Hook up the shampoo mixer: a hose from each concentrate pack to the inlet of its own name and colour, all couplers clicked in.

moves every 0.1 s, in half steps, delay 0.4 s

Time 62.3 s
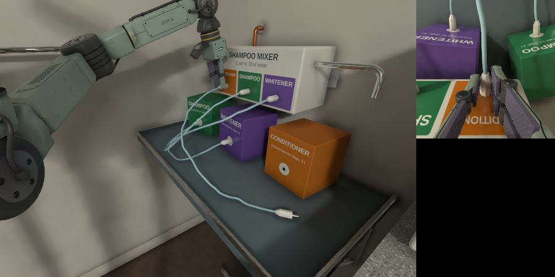C525 R511532442522596516444499583016e424506391

hold
R500502500
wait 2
R500500500
R500498500
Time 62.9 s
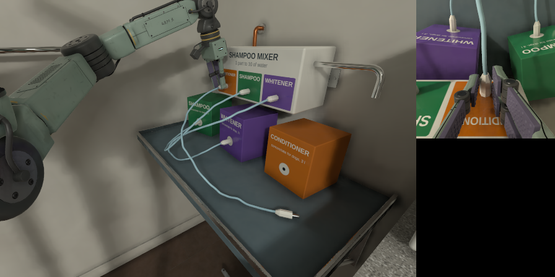C525 R511532442522596515444500583021e425507391

R493488495
R484474484500502500500
R479456459500508500500
R485450433500514500500e467474489
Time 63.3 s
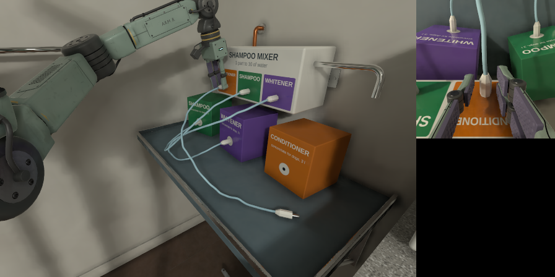C525 R511532442522597515444500583032e425506391

R506464412500520500500e475480491
R526486397498524500500e489490494
R538498388498526502500
R539500392500524502500
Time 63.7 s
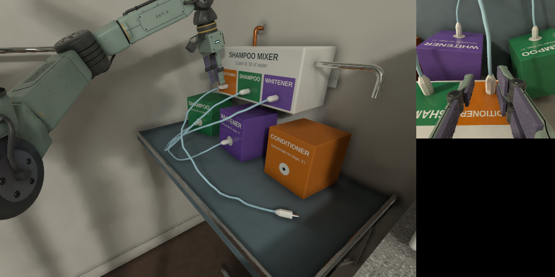C525 R508524433523596514449500586032e420503389

R542500389498524500500e516496500
R542500389498526500500e520494499
R539500390498526500500e527494498
R539504392498524500500e533496498
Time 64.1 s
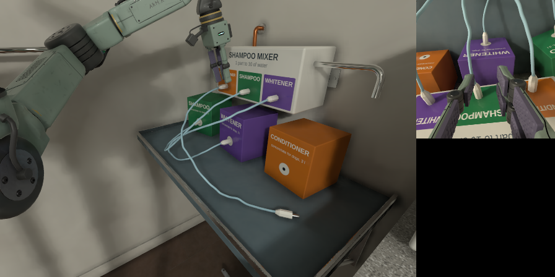C525 R514522411524596510465499594032e419501388

R541514393498524500500e538500499
R538528398500524500500e538506501
R535552408500524500500e535520507
R531572418498526500500e531534512
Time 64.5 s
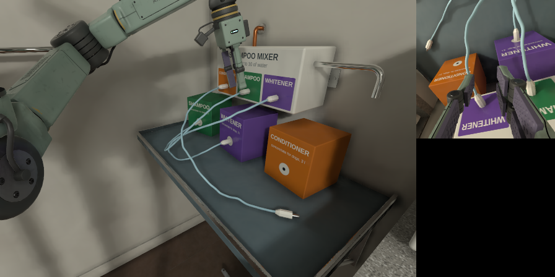C525 R522522390526596506480500598032e423500388

R526586431498526500500e526540514
R523594437498524500500e526546514
R520596442498524500500e527546512
R520598442500524500500e531548510
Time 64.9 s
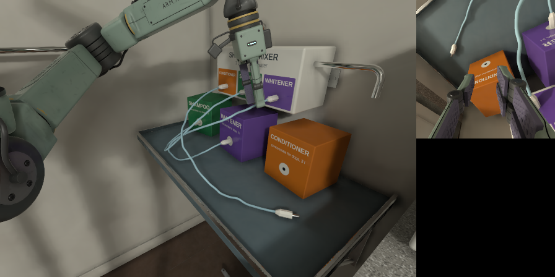C525 R531532367526597501500499600032e432503389

R520596444500524500500e531548508
R519598448500524500500e531550506
R513594461498520500500e524548505
R507580475498514500500e516542504
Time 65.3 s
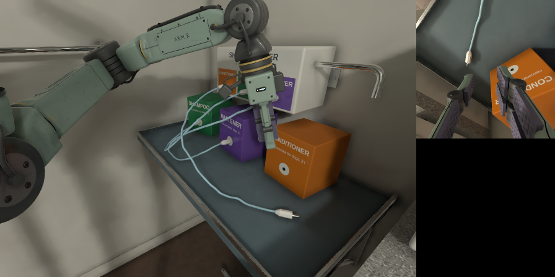C525 R535551356526597496517500599032e437510391

R504558486e508528503
R501536496
R500516500
hold
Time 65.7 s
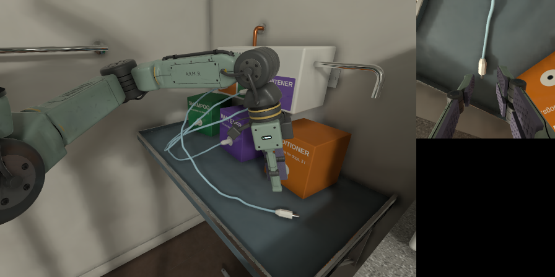C525 R538571346524597491532500595032e443521392

hold
R504510499500502500500
R508522497500506500500
R510532497500506500500
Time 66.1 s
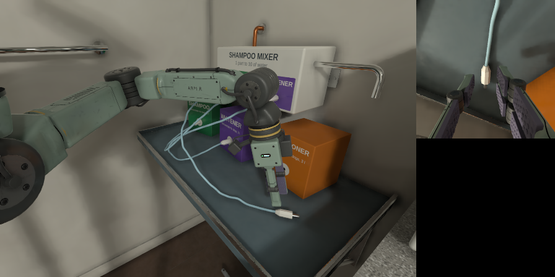C525 R539578345524597491534500594032e444525393

R510536497502504500500
R506534499
R504530499
R502520500
R500512500
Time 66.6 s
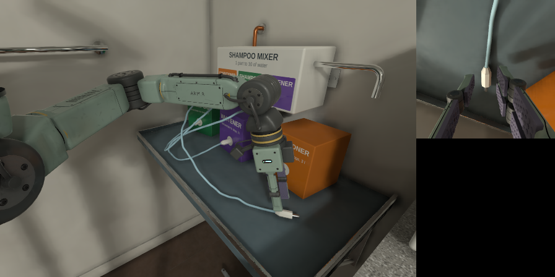C525 R540582344524597490536500593032e446528393

R500506500
hold
hold
R500504500498500500468
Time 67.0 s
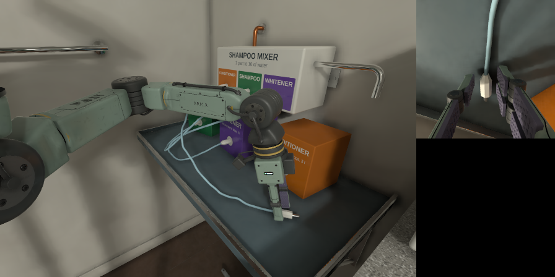C525 R541588344524597491537500593032e447531393

hold
hold
hold
hold
hold
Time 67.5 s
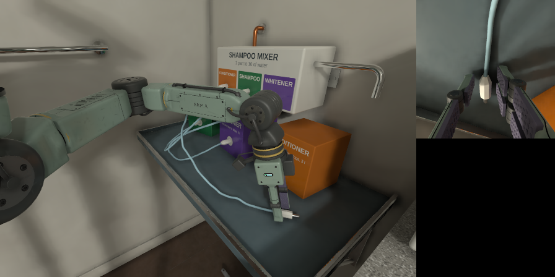C525 R541589344524597491537499593031e447531393

hold
hold
hold
hold
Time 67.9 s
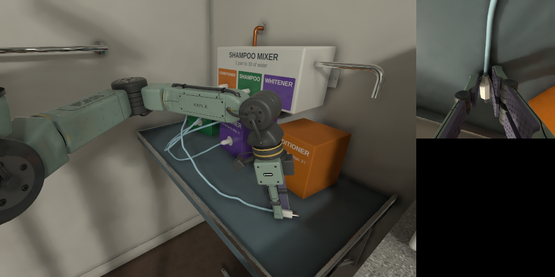C525 R541589344524597491537499593017e447532393

R496486499e494488501
R492470501498498500500e490478501
R490460511500484500500
R487460518500466500500
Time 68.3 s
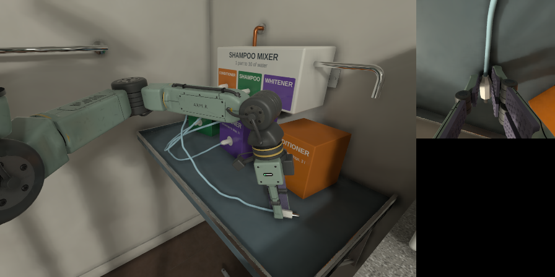C525 R541589344524597491537499593016e447532393

R486468526500452500500
R485480532500446502500
R485488534500446502500e486472498
R485490536500444500500e484470498
